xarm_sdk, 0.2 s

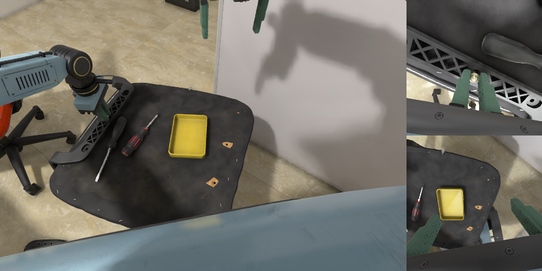R 521 -156 843, 0 0 -100, 0 -100 0, 110. L 552 229 575, 1 0 -100, -97 24 -1, 14. Camera 89 -12 1110, 52 -10 -85, -18 -98 0
right.set_servo_cartesian([521.3, -155.6, 842.9, 180.0, 0.0, 0.0])
right.set_gripper_position(850)
left.set_servo_cartesian([551.8, 229.0, 575.2, -179.6, 0.3, -104.0])
left.set_gripper_position(109)

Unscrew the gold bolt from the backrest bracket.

right.set_servo_cartesian([520.7, -155.8, 843.2, 180.0, 0.0, 0.0])
left.set_servo_cartesian([551.4, 228.9, 578.2, -179.4, 0.3, -77.0])
left.set_gripper_position(0)
